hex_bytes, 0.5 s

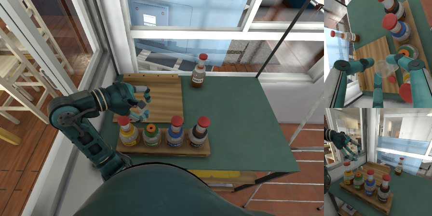R -60 433 319, 53 76 38, -62 65 -44, 32, tips 0 -18 150, 24 14 152, -24 14 152. Base. Head -8 55. Camera 729, 0 82 57, 100 0 0

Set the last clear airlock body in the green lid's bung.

8FD8997B680282D82BE17800800800800800800800800800800800800800800
